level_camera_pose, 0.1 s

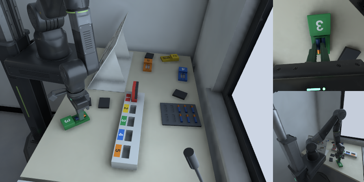R -203 645 597, 0 100 1, -58 0 82, 9. Base. Camera 675, 3 64 77, 100 -5 0
R449661399500600501442500582009 B500500500

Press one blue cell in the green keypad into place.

R449662399500600500442500582000
